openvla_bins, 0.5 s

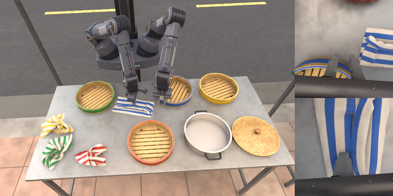R -92 36 1346, 2 65 76, -20 75 -64, 0. L 91 29 1244, 2 65 76, -98 -14 15, 24. Base. Camera 1796, -2 -65 -76

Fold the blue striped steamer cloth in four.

127 132 125 127 128 128 28 128 128 128 128 128 128 56 128 128 128
